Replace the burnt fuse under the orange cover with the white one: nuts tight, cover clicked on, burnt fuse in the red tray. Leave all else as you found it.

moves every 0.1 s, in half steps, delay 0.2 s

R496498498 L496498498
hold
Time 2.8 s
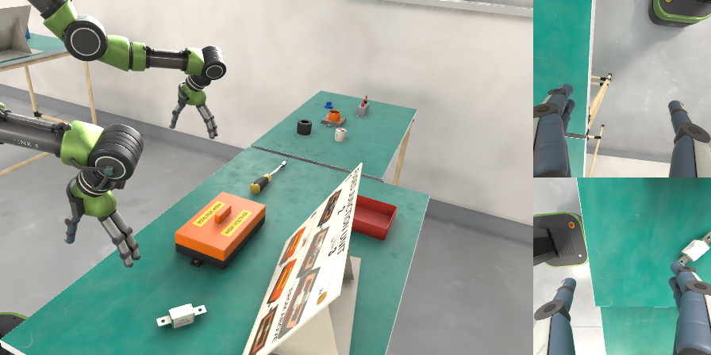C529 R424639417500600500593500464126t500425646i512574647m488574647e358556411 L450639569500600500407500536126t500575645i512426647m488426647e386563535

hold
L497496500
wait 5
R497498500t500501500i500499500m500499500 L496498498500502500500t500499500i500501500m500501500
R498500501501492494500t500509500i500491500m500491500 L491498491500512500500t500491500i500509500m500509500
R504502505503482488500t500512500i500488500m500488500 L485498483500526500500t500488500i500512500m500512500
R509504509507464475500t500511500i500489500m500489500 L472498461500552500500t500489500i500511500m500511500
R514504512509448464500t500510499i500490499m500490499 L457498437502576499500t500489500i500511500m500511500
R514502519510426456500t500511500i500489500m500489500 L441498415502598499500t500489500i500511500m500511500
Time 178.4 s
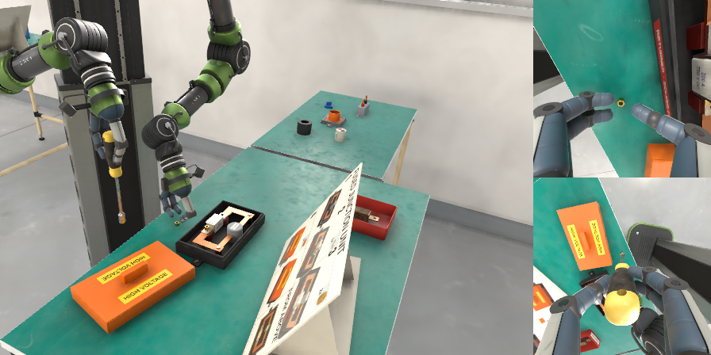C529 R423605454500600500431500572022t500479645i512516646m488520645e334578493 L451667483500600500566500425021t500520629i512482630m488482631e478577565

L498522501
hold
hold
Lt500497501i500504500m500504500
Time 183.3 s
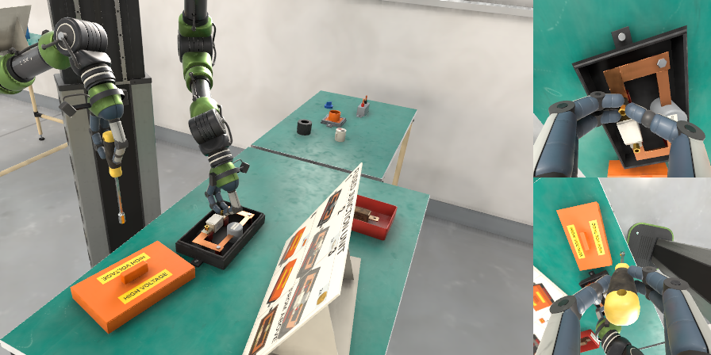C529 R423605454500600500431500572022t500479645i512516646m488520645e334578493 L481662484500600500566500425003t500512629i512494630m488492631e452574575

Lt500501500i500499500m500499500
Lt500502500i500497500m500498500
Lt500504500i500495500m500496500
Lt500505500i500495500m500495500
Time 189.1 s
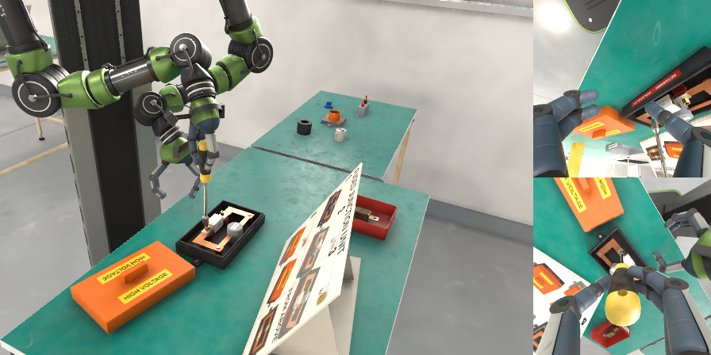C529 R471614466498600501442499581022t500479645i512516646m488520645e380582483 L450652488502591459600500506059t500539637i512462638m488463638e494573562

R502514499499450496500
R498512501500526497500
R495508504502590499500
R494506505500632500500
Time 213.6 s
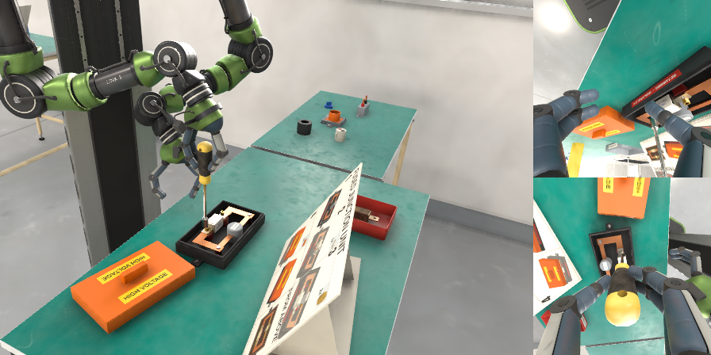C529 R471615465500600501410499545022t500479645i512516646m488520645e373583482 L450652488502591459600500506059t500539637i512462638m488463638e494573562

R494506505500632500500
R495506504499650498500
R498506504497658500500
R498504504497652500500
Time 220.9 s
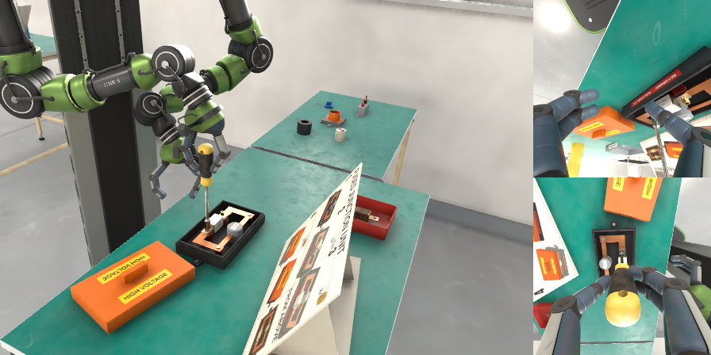C529 R471616465500600501410500543022t500479645i512516646m488520645e373583482 L450652488502591459600500506059t500539637i512462638m488463638e494573562

R498506504497658500500
R498504504497652500500
R498496501498610501500
R497488500498554501500
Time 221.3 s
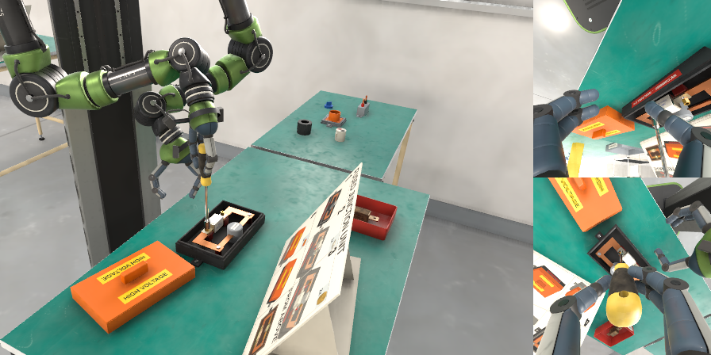C529 R471616466502600502465499594022t500479645i512516646m488520645e380582483 L450652488502591459600500506059t500539637i512462638m488463638e494573562

R497488500498476501500
R496490498500412500500
R496494498500368500500
R498496497500352500500
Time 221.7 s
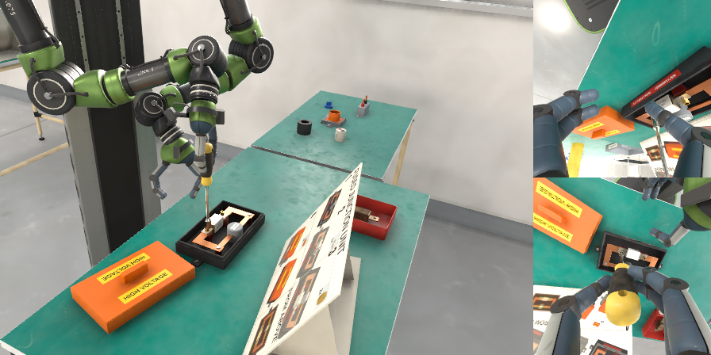C529 R471615466502600500505500600022t500479645i512516646m488520645e387580483 L450652488502591459600500506059t500539637i512462638m488463638e494573562

R499496496499346498500
R502498496499354496500
R505504496499394496500
R503512498499450496500
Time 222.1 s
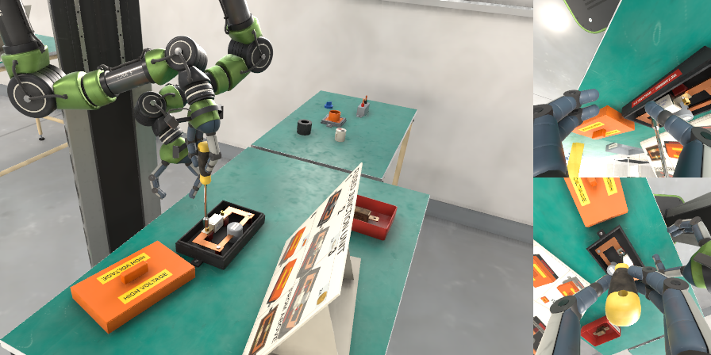C529 R471615466499600502433498574022t500479645i512516646m488520645e377582482 L450652488502591459600500506059t500539637i512462638m488463638e494573562

R498512501500526497500
R495510504500590497500
R494506505500632500500
R495506504499652498500
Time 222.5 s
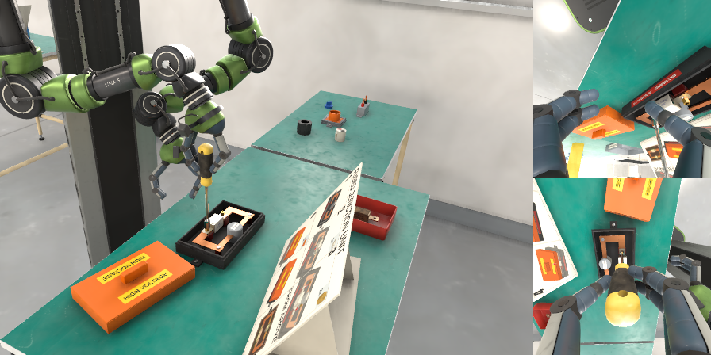C529 R471616465500600501410500543022t500479645i512516646m488520645e373583482 L450652488502591459600500506059t500539637i512462638m488463638e494573562

R498506504497658500500
R498506504497652500500
R498506501498610501500
R497504500498562501500
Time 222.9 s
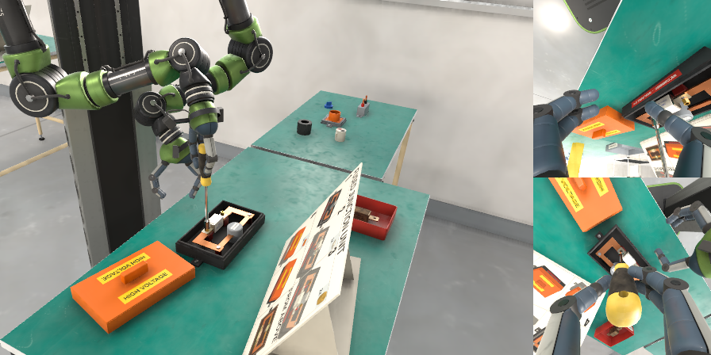C529 R471616466502600501465499594022t500479645i512516646m488520645e380582483 L450652488502591459600500506059t500539637i512462638m488463638e494573562

hold
hold
hold
hold
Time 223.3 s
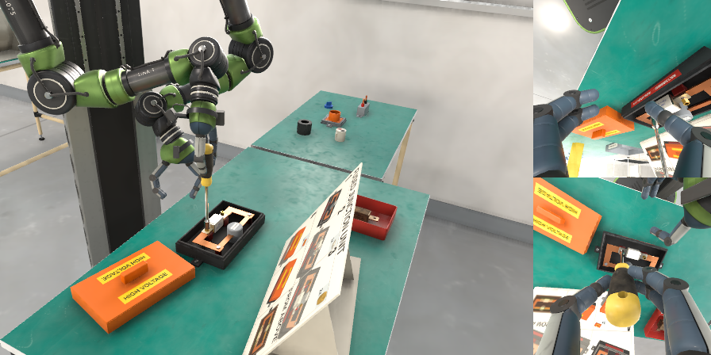C529 R471616466502600500512500599022t500479645i512516646m488520645e388580483 L450652488502591459600500506059t500539637i512462638m488463638e494573562

R497498500500494500500
R497492500500480500500
R497492500500440500500
R498492497500400500500
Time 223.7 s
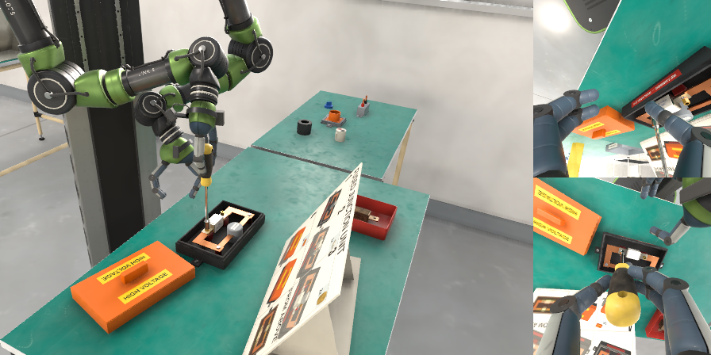C529 R471616466502600500511500599022t500479645i512516646m488520645e388580483 L450652488502591459600500506059t500539637i512462638m488463638e494573562

R498496497500372500500
R498496497499358498500
R498496497500354497500
R500496497499360496500
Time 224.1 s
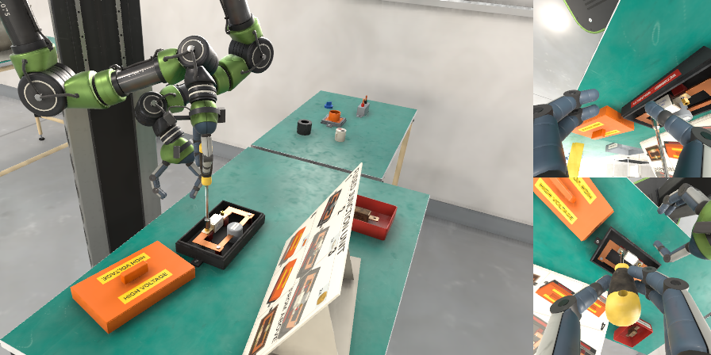C529 R471615466500600501466499594022t500479645i512516646m488520645e381582483 L450652488502591459600500506059t500539637i512462638m488463638e494573562

R503496498499400496500
R503496498499446496500
hold
hold
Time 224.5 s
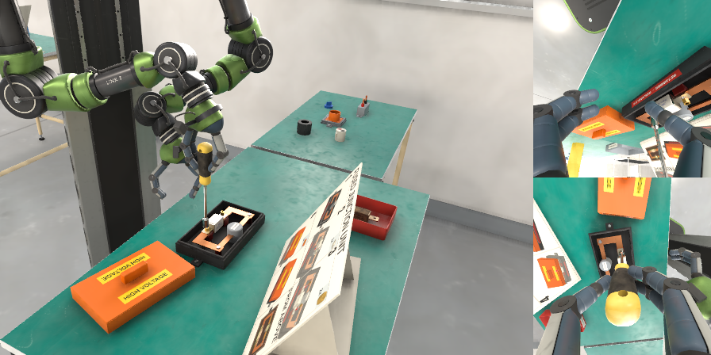C529 R471615465499600501410499544022t500479645i512516646m488520645e373583482 L450652488502591459600500506059t500539637i512462638m488463638e494573562

hold
hold
hold
R497500502
R497506502
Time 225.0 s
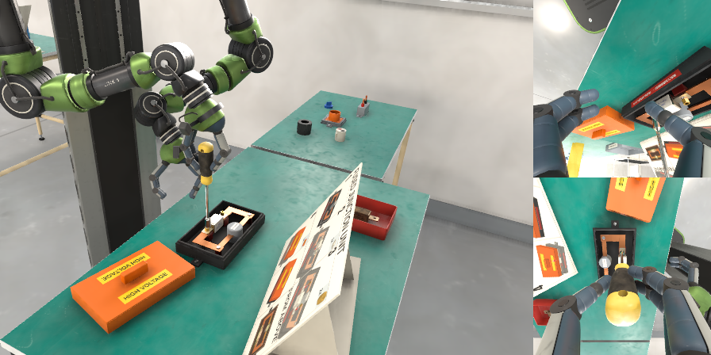C529 R471615465500600501407500536022t500479645i512516646m488520645e373583482 L450652488502591459600500506059t500539637i512462638m488463638e494573562

R498512501500504500500
R496512501500524500500
R496506501500548500500
R494506502500568500500
R497506502500574500500
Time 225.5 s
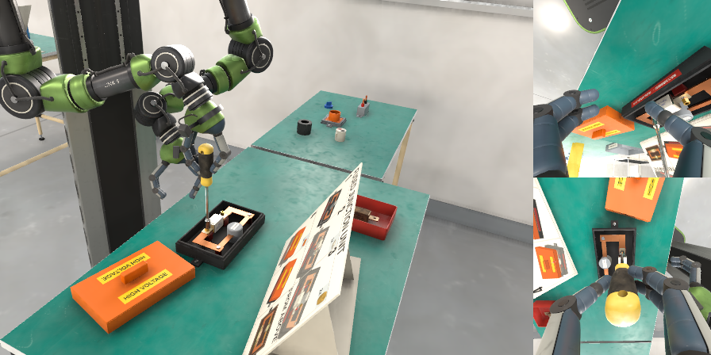C529 R472616465501600501408500539022t500479645i512516646m488520645e372583482 L450652488502591459600500506059t500539637i512462638m488463638e494573562

R497506502500556500500
R498506501
hold
hold
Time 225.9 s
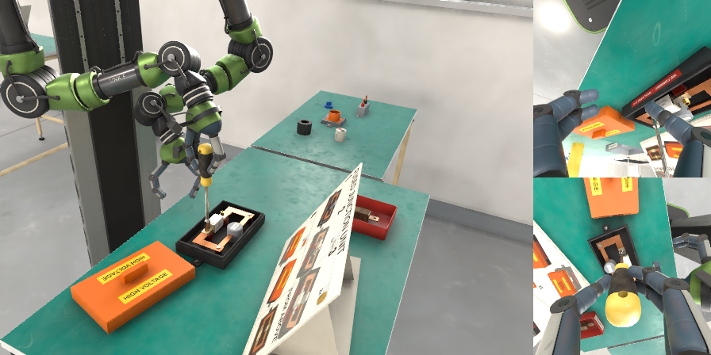C529 R471616465501600501428500570022t500479645i512516646m488520645e375583482 L450652488502591459600500506059t500539637i512462638m488463638e494573562

hold
R496506501501526502500
R494506502501550502500
R495506504500570500500
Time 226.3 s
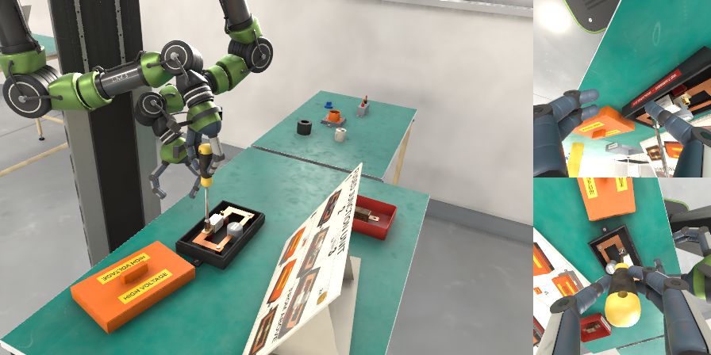C529 R471616465501600501432500573022t500479645i512516646m488520645e375583482 L450652488502591459600500506059t500539637i512462638m488463638e494573562

R495506504498574501500
R497506502498556501500
hold
hold
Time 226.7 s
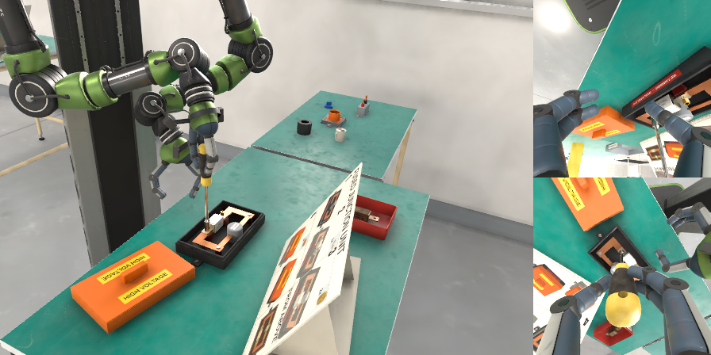C529 R471616466502600501458500591022t500479645i512516646m488520645e379582483 L450652488502591459600500506059t500539637i512462638m488463638e494573562

hold
hold
R497498502500524500500
R497498502500548500500
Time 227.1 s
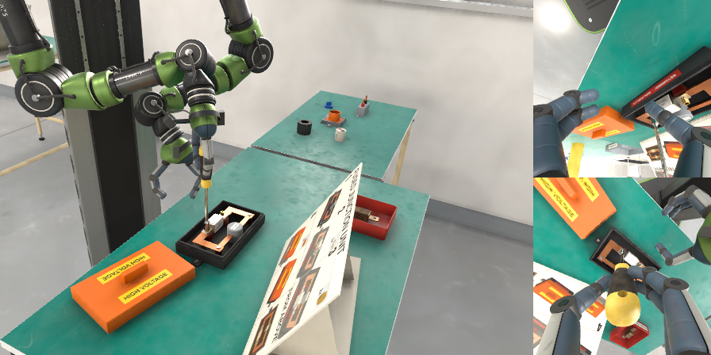C529 R471617466501600501471500596022t500479645i512516646m488520645e381582483 L450652488502591459600500506059t500539637i512462638m488463638e494573562

R500498503500566500500
R500498503500568500500
R498498501500550500500
R498498501500528500500
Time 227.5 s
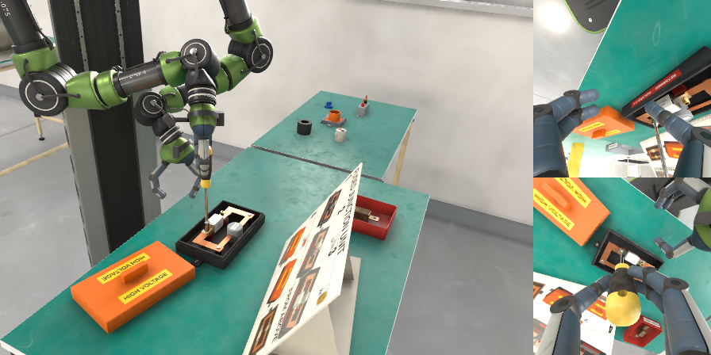C529 R471617466501600501491499600022t500479645i512516646m488520645e384581483 L450652488502591459600500506059t500539637i512462638m488463638e494573562

R496498501
hold
hold
hold
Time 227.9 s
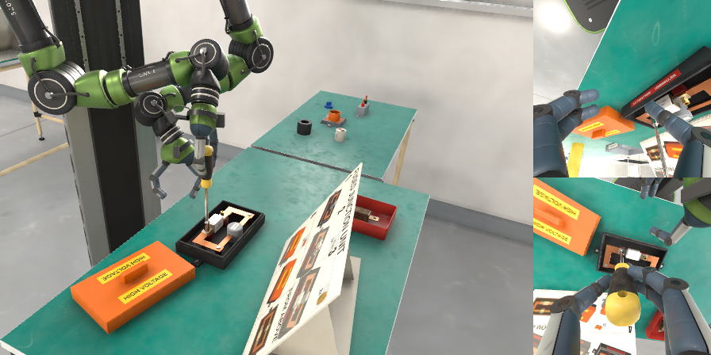C529 R471617466501600500513499599022t500479645i512516646m488520645e388580483 L450652488502591459600500506059t500539637i512462638m488463638e494573562

R497490500500492500500
R497484500500478500500
R499484498500440500500
R497488500500400500500
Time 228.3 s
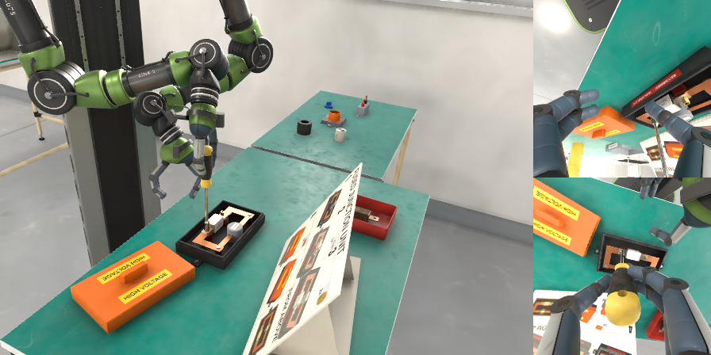C529 R471617466501600501512499599022t500479645i512516646m488520646e388580483 L450652488502591459600500506059t500539637i512462638m488463638e494573562

R496496498500372500500
R498498497499358498500
R499498496500354497500
R502498496499360496500
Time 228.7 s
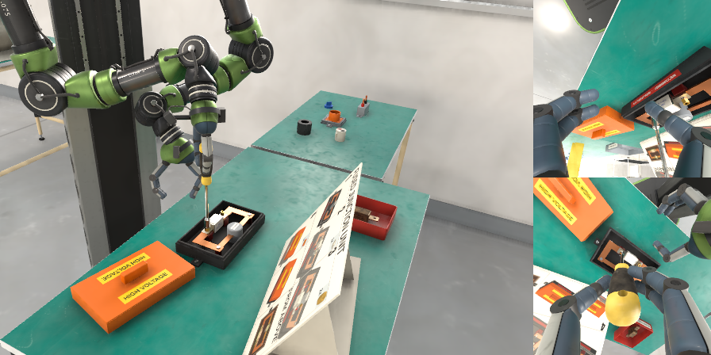C529 R471615466500600502466498594022t500479645i512516646m488520645e382582483 L450652488502591459600500506059t500539637i512462638m488463638e494573562

R503496498499400496500
R502496499499444496500
hold
R498498501500494497500
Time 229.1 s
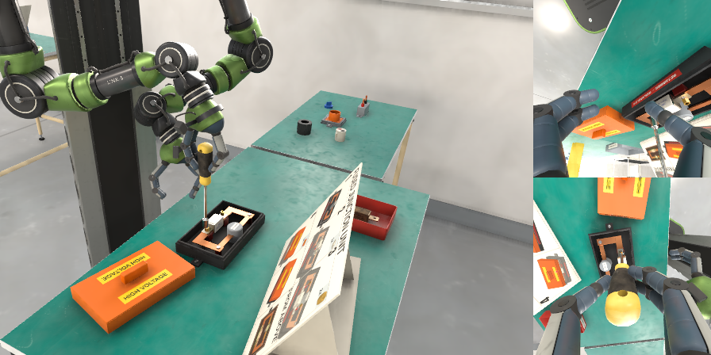C529 R471615465499600501410498544022t500479645i512516646m488520645e374583482 L450652488502591459600500506059t500539637i512462638m488463638e494573562

hold
hold
hold
hold
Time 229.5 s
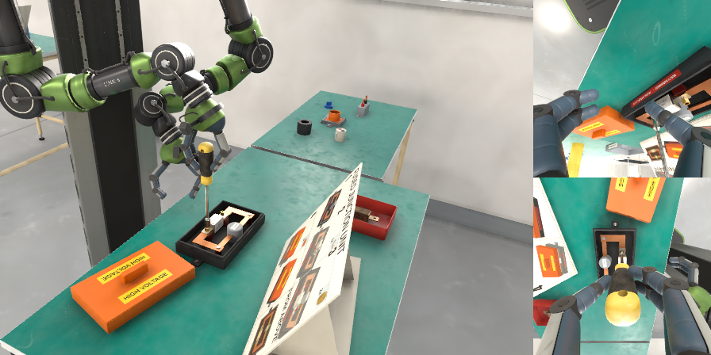C529 R472615465500600501407500536022t500479645i512516646m488520645e373583482 L450652488502591459600500506059t500539637i512462638m488463638e494573562

R496500501
R497506502
R497512502500502500500
R498512501500512500500
R497506500500524500500
